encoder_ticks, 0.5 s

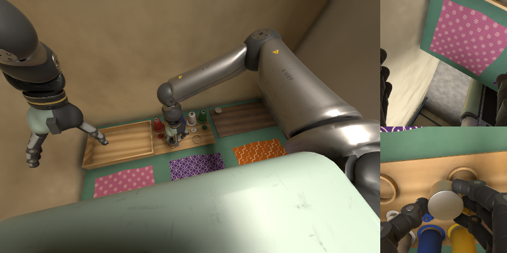R joints 92 10 -112 107 -68 -5 96, 410 -6 883, 0 0 -100, 0 100 0, 37, tips 0 -26 145, 23 18 145, 0 29 147, -23 18 145. L joints 152 33 -138 135 -76 47 -87, 314 289 1148, -31 29 -91, 25 -89 -37, 126, tips 0 76 145, 23 -74 147, 0 -74 147, -23 -74 147. Torso joints 781. Base. Head -12 60. Camera 118 -13 1494, 49 -10 -87, -21 -98 0
3094,2167,773,3269,1271,1995,3139,37,0,-26,145,23,18,145,0,29,147,-23,18,145,3778,2423,481,3580,1181,2578,1055,126,0,76,145,23,-74,147,0,-74,147,-23,-74,147,781,0,0,2048,1912,2730

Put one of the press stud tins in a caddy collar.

3072,2114,776,3218,1271,1992,3143,22,0,-15,142,23,17,145,0,15,144,-23,17,144,3777,2423,481,3580,1181,2578,1056,126,0,76,145,23,-74,147,0,-74,147,-23,-74,147,782,0,0,2048,1912,2729
